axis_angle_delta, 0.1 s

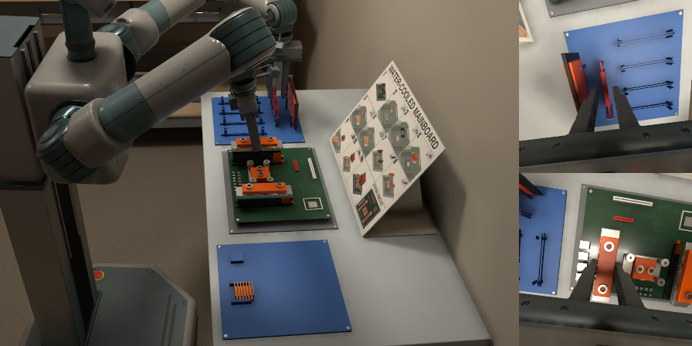R 462 88 941, 21 2 -98, 11 -99 0, 34. L 521 348 944, 0 0 -100, -100 -9 0, 30. Base. Camera 444 -1229 1863, 2 79 -61, 100 0 4

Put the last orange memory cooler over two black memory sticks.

right position: 0.1 0.0 -0.2; gripper: 2.4
left position: 0.0 0.0 0.0
base: 0.0 0.0 0.0
